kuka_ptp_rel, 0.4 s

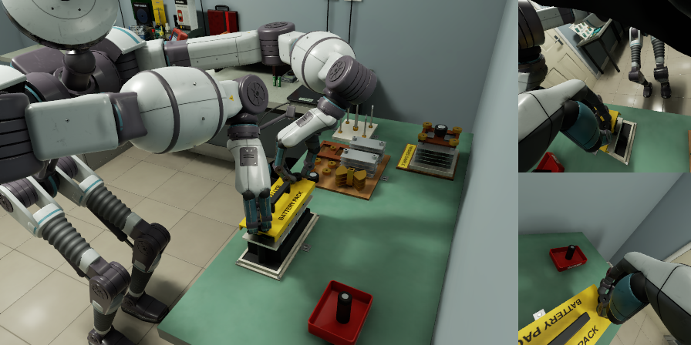R joints 148 31 -108 110 81 -105 137, 724 -111 137, 1 1 -100, 45 -89 -1, 15, tips 21 39 153, 34 75 154, 8 75 154. L joints 132 35 -90 84 131 -91 -88, 731 82 137, 2 -2 -100, 74 67 0, 16, tips 21 -40 152, 34 -77 155, 9 -76 154. Torso joints 268. Base. Camera 1040 -680 674, -40 74 -54, 89 45 -5

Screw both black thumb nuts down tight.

R: PTP_REL {A1 5.15, A2 -7.52, A3 -9.25, A4 -11.60, A5 22.33, A6 -0.86, A7 25.06}
R: GRIP(0.5)
R: SET_thumb({thumb_x -1.5, thumb_y -7.2, thumb_z 2.2})
R: SET_index({index_x 1.0, index_y 2.9, index_z 1.4})
R: SET_middle({middle_x 0.1, middle_y 2.7, middle_z 1.3})
L: PTP_REL {A1 1.89, A2 -7.24, A3 -2.97, A4 -5.06, A5 -2.30, A6 -16.77, A7 -27.78}
L: GRIP(1.7)
L: SET_thumb({thumb_x 0.1, thumb_y 5.6, thumb_z 2.1})
L: SET_index({index_x 0.9, index_y -4.3, index_z 1.6})
L: SET_middle({middle_x 0.0, middle_y -3.0, middle_z 0.9})
SET_torso({t1 -1.5})
